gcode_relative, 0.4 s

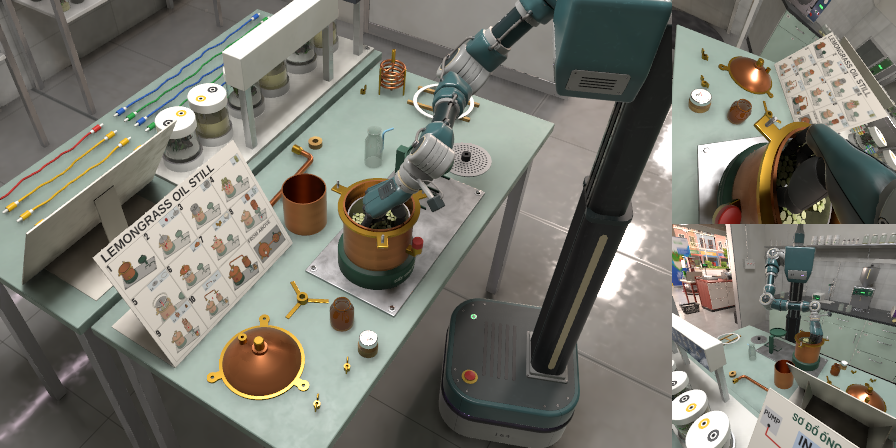R 401 209 153, -2 -10 -100, 93 37 -6, 27, tips 16 18 124, 15 74 125, 6 45 63, -10 43 56, -22 42 51. Base. Camera 296 1224 1250, 14 -67 -73, -98 -19 -1

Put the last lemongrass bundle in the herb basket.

G91 G1 X-0.2 Y0.3 Z-0.3 A0.0 B0.0 C0.0 S36.3
M100 (thumb) 0.1 -10.9 0.6
M100 (index) -0.5 12.0 0.6
M100 (middle) 0.0 -1.2 6.5
M100 (ring) 0.2 -0.5 3.5
M100 (little) -0.5 -0.6 2.7
